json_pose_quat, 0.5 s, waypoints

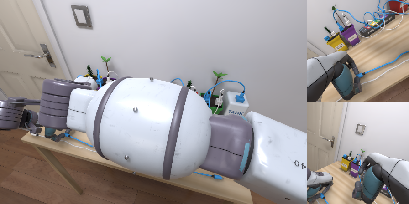R 665 37 233, 22 34 -91, 94 19 29, 13, tips 24 35 133, 26 82 135, 9 54 93. L 645 192 31, -3 -2 -100, -100 2 3, 0, tips 24 -43 133, 29 -69 136, 8 -54 88. Base. Camera 357 -289 578, 74 18 -65, 25 -97 2
{"right": {"position": [0.665, 0.037, 0.233], "rotation": [0.021, -0.601, -0.772, -0.206], "gripper": 0.013, "thumb": [0.024, 0.035, 0.133], "index": [0.026, 0.082, 0.135], "middle": [0.009, 0.054, 0.093]}, "left": {"position": [0.645, 0.192, 0.031], "rotation": [0.019, 0.699, -0.714, -0.003], "gripper": 0.000, "thumb": [0.024, -0.043, 0.133], "index": [0.029, -0.069, 0.136], "middle": [0.008, -0.054, 0.088]}, "base": [0.000, 0.000, 0.000]}

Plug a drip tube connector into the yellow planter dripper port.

{"right": {"position": [0.650, 0.080, 0.228], "rotation": [0.126, -0.608, -0.746, -0.240], "thumb": [0.024, 0.034, 0.133]}, "left": {"position": [0.647, 0.162, 0.076], "rotation": [0.269, 0.619, -0.736, -0.050], "thumb": [0.026, -0.059, 0.125], "index": [0.030, -0.053, 0.126], "middle": [0.009, -0.054, 0.080]}}
